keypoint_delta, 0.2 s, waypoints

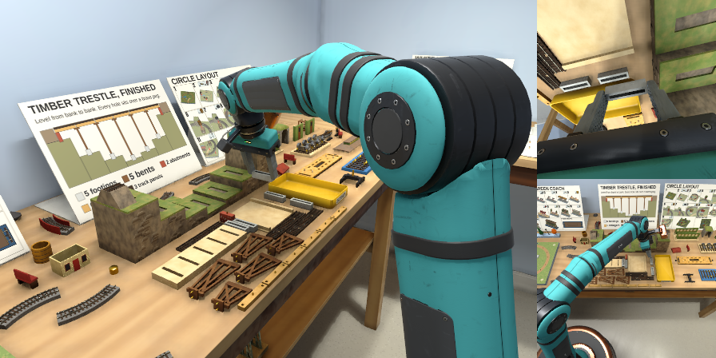R -18 363 935, 18 94 29, -84 -1 54, 58. Base. Camera 445, 0 38 92, 100 1 0

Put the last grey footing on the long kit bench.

R517537484496500503506501497 B500500500
